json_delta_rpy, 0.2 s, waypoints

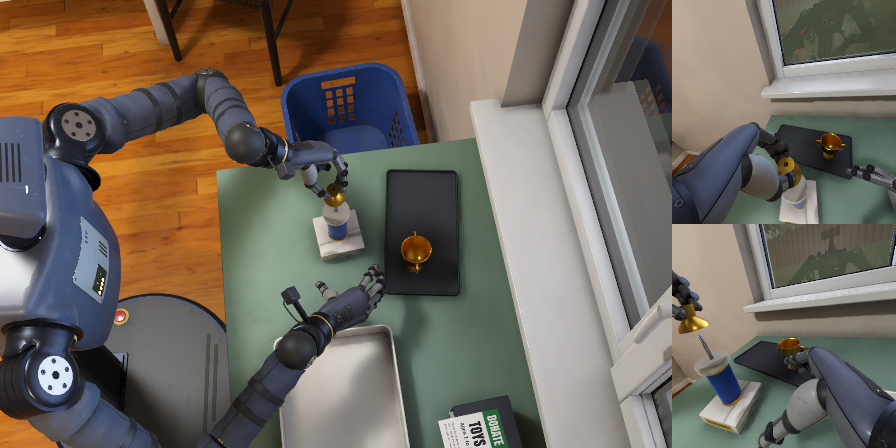R 564 44 83, -1 77 -63, 97 16 18, 96, tips 15 -12 123, 21 106 124, 4 106 125, -13 107 122, -28 104 102. L 542 172 225, 28 -32 -90, -81 -59 -4, 14, tips 15 -33 124, 23 -62 126, 6 -62 124, -10 -43 56, -22 -42 51. Base. Camera 590 -575 1607, -3 44 -90, 100 -3 -4

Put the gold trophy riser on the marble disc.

{"left": {"position": {"x": 1.0, "y": 1.9, "z": -7.2}, "rotation": {"roll": -0.5, "pitch": 0.5, "yaw": 0.0}, "grip": 0.00, "thumb": {"thumb_x": 1.0, "thumb_y": -19.0, "thumb_z": -7.0}, "index": {"index_x": -1.5, "index_y": 11.2, "index_z": -3.4}, "middle": {"middle_x": 0.0, "middle_y": 7.0, "middle_z": -3.0}, "ring": {"ring_x": -0.1, "ring_y": -0.2, "ring_z": -0.1}, "little": {"little_x": 0.7, "little_y": 0.8, "little_z": 0.7}}}
